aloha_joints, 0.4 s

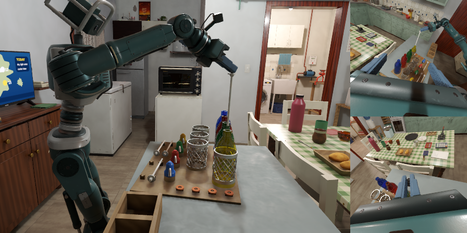R joints 87 100 -63 103 -85 53 1, 469 -526 400, 86 5 -51, 6 -100 0, 9. L joints 104 13 -70 38 -40 80 -58, 596 -9 500, -3 -93 -37, -100 4 0, 110. Torso joints 481. Base. Camera 37 -1167 421, 35 91 -23, 93 -36 2
[1.812, 0.229, -1.225, 0.657, -0.691, 1.401, -1.017, 1.00, 1.510, 1.745, -1.098, 1.796, -1.480, 0.931, 0.022, 0.08, 0.481, 0.000, 0.000, 0.000]

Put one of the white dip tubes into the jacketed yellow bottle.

[1.813, 0.228, -1.225, 0.656, -0.691, 1.402, -1.017, 1.00, 1.542, 1.789, -1.232, 1.832, -1.482, 0.830, 0.001, 0.00, 0.481, 0.000, 0.000, 0.000]
